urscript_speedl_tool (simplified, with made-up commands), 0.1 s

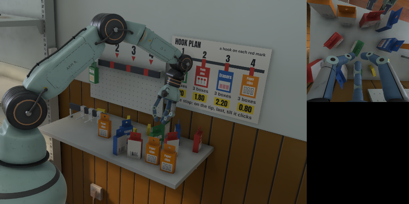R 63 494 1172, -26 94 -20, -63 0 78, 17, tips 0 -16 147, 14 8 147, -14 8 147. Base. Camera 626, 2 34 94, 100 -6 0

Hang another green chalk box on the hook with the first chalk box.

speedl(in_tool([-0.001, 0.000, 0.058, 0.00, 0.00, 0.00]), a=5)
rq_move(225)
set_thumb([0.000, 0.000, 0.000])
set_index([0.000, 0.000, 0.000])
set_middle([0.000, 0.000, 0.000])
set_base([0.000, 0.000, 0.00])
